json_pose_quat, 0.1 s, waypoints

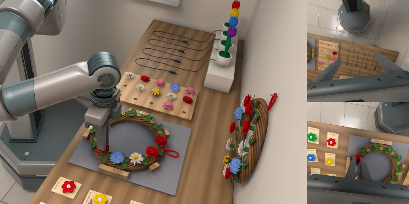R 322 -629 68, 0 -1 -100, 34 94 -1, 14. L 441 -10 312, 0 0 -100, 0 100 0, 128. Camera 346 -1194 728, 14 75 -65, 99 -8 12
{"right": {"position": [0.322, -0.629, 0.068], "rotation": [0.001, -0.174, -0.985, 0.003], "gripper": 0.014}, "left": {"position": [0.441, -0.010, 0.312], "rotation": [0.001, 0.000, -1.000, -0.001], "gripper": 0.128}}

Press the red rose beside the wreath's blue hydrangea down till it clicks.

{"right": {"position": [0.346, -0.567, 0.084], "rotation": [0.001, -0.180, -0.984, 0.000], "gripper": 0.050}, "left": {"position": [0.441, -0.010, 0.313]}}
